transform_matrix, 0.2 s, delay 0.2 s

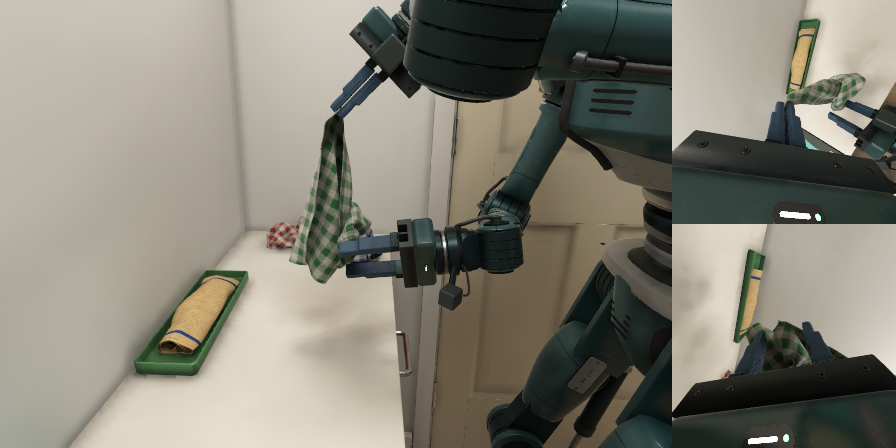R 447 54 946, 99 -1 -14, 12 57 81, 50. L 463 26 1163, 70 -8 -71, -71 1 -71, 2. Base. Camera 397 663 1208, 11 -94 -32, -99 -12 0
right matrix: -0.077 0.122 0.990 0.447 0.821 0.571 -0.007 0.054 -0.566 0.812 -0.144 0.946; gripper: 0.050
left matrix: -0.061 -0.709 0.702 0.463 -0.997 0.006 -0.081 0.026 0.053 -0.705 -0.707 1.163; gripper: 0.002
base: 0.000 0.000 0.000

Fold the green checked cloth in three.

right matrix: -0.078 0.122 0.989 0.460 0.821 0.571 -0.006 0.054 -0.566 0.812 -0.145 0.944
left matrix: -0.062 -0.708 0.703 0.463 -0.997 0.006 -0.081 0.026 0.053 -0.706 -0.706 1.163; gripper: 0.000
